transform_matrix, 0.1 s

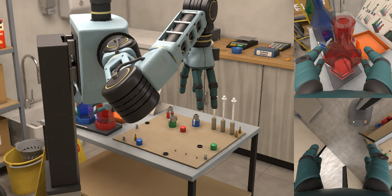R 241 -340 484, 0 0 -100, 0 100 0, 112, tips 19 -66 131, 19 66 131, -19 66 131, -19 -66 131. L 137 611 122, -18 83 -53, 98 21 0, 99, tips 18 58 131, 19 -57 131, -19 -58 131, -19 57 131. Base. Camera -138 -1297 839, 23 91 -33, 97 -25 -1
right matrix: -1.000 0.000 -0.001 0.241 0.000 1.000 0.001 -0.340 0.001 0.001 -1.000 0.484; gripper: 0.112; thumb: 0.019 -0.066 0.131; index: 0.019 0.066 0.131; middle: -0.019 0.066 0.131; ring: -0.019 -0.066 0.131
left matrix: -0.112 0.978 -0.178 0.137 0.519 0.211 0.829 0.611 0.848 0.001 -0.531 0.122; gripper: 0.099; thumb: 0.018 0.058 0.131; index: 0.019 -0.057 0.131; middle: -0.019 -0.058 0.131; ring: -0.019 0.057 0.131
base: 0.000 0.000 0.000

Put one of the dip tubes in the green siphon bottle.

right matrix: -1.000 0.000 -0.001 0.241 0.000 1.000 0.001 -0.340 0.001 0.001 -1.000 0.485
left matrix: -0.112 0.978 -0.178 0.137 0.519 0.211 0.828 0.608 0.847 0.000 -0.531 0.125; gripper: 0.098; thumb: 0.019 0.058 0.131; middle: -0.019 -0.057 0.131
